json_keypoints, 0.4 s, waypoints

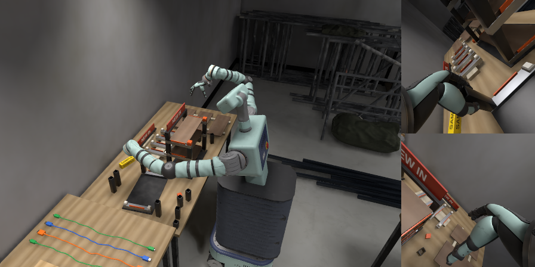R 467 -309 388, 0 0 -100, 100 0 0, 81, tips 13 -10 103, 18 89 104, 3 90 105. L 671 135 120, 2 0 -100, -9 100 0, 27, tips 12 -20 104, 18 -60 105, 3 -60 105. Base. Camera -103 1332 1336, 26 -77 -59, -95 -33 1
{"right": {"points": [467.4, -309.8, 507.9, 416.8, -309.5, 388.1, 517.4, -309.4, 387.8], "thumb": [12.6, -10.3, 103.3], "index": [17.8, 89.0, 104.3], "middle": [3.4, 89.6, 105.3]}, "left": {"points": [668.5, 134.9, 239.5, 668.8, 158.8, 119.6, 673.2, 111.9, 119.5], "thumb": [12.4, -20.2, 104.0], "index": [17.5, -59.6, 105.3], "middle": [3.0, -60.2, 105.4]}, "base": [0.0, 0.0, 0.000]}

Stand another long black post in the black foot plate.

{"right": {"points": [467.3, -309.7, 508.0, 416.7, -309.5, 388.1, 517.3, -309.4, 387.9]}, "left": {"points": [669.3, 136.0, 267.2, 668.5, 167.8, 147.3, 675.2, 105.2, 147.1], "thumb": [12.3, -11.5, 104.0], "index": [17.6, -67.2, 105.2], "middle": [3.0, -67.8, 105.4]}, "base": [0.0, -0.2, 0.000]}
